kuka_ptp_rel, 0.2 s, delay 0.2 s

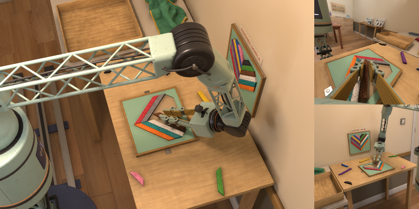R joints 9 78 83 -147 -77 11, 651 86 875, -61 64 -47, 72 69 0, 19. Torso joints 349. Camera 363 -850 2343, 15 56 -82, 95 -30 -3

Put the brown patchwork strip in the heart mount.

PTP_REL {A1 0.06, A2 0.18, A3 -0.17, A4 -0.05, A5 -0.01, A6 -0.03}
GRIP(0.0)
